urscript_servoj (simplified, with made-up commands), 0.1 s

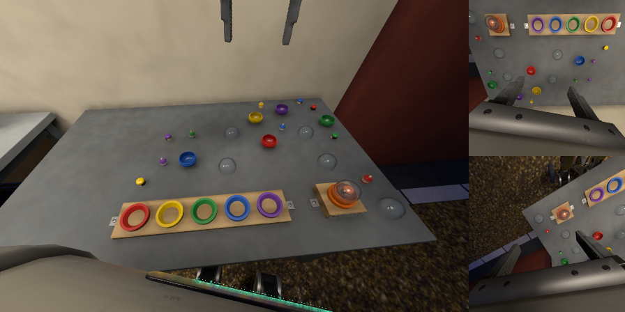R joints -4 127 29 106 -48 99 -150, 333 -326 348, 0 0 -100, 0 100 0, 110. L joints 136 10 -112 71 -44 96 -124, 439 32 359, 0 0 -100, -3 100 0, 86. Torso joints 413. Base. Head 10 51. Camera 115 12 430, 62 11 -77, 17 -98 0
right: servoj([-0.0774, 2.2114, 0.5130, 1.8429, -0.8375, 1.7239, -2.6131])
right: rq_move(0)
left: servoj([2.3775, 0.1732, -1.9544, 1.2383, -0.7665, 1.6674, -2.1685])
left: rq_move(55)
set_torso([0.413])
set_base([0.000, 0.000, 0.0000])
set_head([0.1759, 0.8845])

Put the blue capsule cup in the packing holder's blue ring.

right: servoj([-0.0766, 2.2101, 0.5122, 1.8433, -0.8383, 1.7243, -2.6135])
left: servoj([2.3632, 0.2847, -2.0004, 1.4367, -0.8109, 1.5530, -2.0736])
left: rq_move(87)
set_head([0.1734, 0.8834])
